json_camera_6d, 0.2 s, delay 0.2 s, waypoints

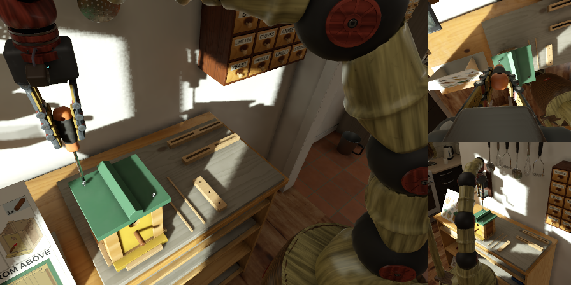R -288 -21 542, -10 74 66, 91 -21 37, 30. Base. Camera 739, 10 -73 -67
{"arm": {"position": [-0.288, -0.021, 0.542], "rotation": [-0.409, -0.638, 0.653, 0.907, -0.207, 0.366], "gripper": 0.030}, "base": [0.000, 0.000, 0.000]}

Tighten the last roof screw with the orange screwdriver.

{"arm": {"position": [-0.286, -0.023, 0.545], "rotation": [-0.962, -0.241, 0.127, 0.254, -0.629, 0.735], "gripper": 0.000}, "base": [0.000, 0.000, 0.000]}
